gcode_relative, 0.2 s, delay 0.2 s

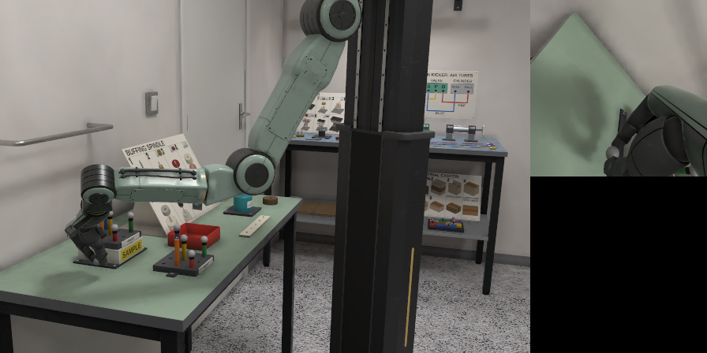R 571 -267 51, -39 -13 -91, 32 -95 0, 3, tips 19 41 149, 21 74 151, 8 53 81, -13 50 72. Base. Camera 939 983 523, -56 -80 -21, -82 57 2

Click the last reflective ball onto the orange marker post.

G91 G1 X-0.9 Y10.9 Z1.3 A2.0 B-7.7 C-2.3 S0.0
M100 (index) 0.1 0.2 0.2
M100 (middle) 0.0 0.5 -1.1
M100 (ring) 0.0 1.7 -1.6
